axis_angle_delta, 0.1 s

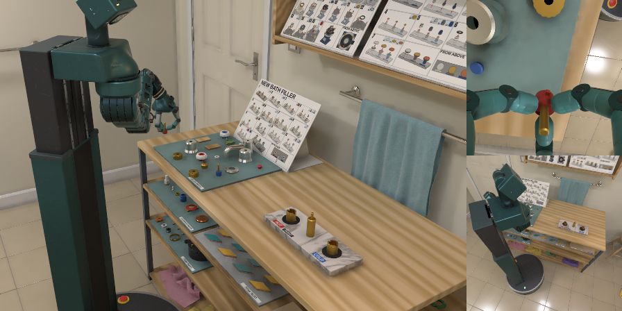R 1 556 102, 0 0 -100, -92 -39 0, 16, tips 0 -16 136, 14 8 136, -14 8 136. Base. Camera 712 -1275 899, -20 88 -42, 97 22 1

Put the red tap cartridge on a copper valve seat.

position: 0.5 -1.0 1.4; rotation: 0.00 0.00 1.00 9.0; gripper: 0.2; thumb: 0.0 1.0 -0.7; index: -1.3 -0.8 -1.0; middle: 1.3 -0.8 -1.0
base: 0.0 0.0 0.0
